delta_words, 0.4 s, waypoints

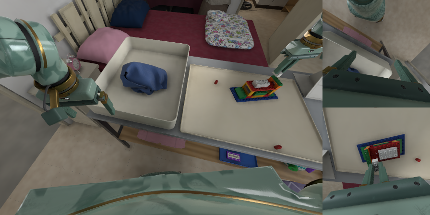R 525 359 403, 0 100 -1, -99 0 -12, 15. L -213 318 171, 0 100 0, -100 0 -8, 110. Base. Camera 513, 0 86 51, 100 0 0

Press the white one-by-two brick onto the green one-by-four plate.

R right 28 down 14 near 8 cw 1 close 7 L right 0 B500500500
